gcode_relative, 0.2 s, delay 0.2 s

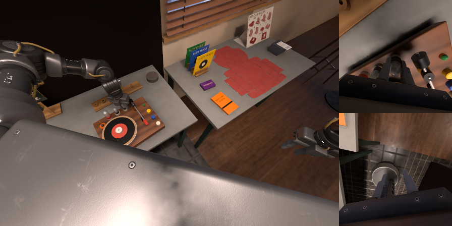R 349 -429 252, 0 0 -100, -30 -95 0, 38. L 454 407 79, 0 0 -100, 14 -99 0, 24. Base. Camera 115 17 753, 47 12 -87, 25 -97 0

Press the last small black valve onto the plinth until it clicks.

T2 G91 G1 X-1.2 Y-0.2 Z-2.0 A0.1 B-0.1 C0.0 S0.0
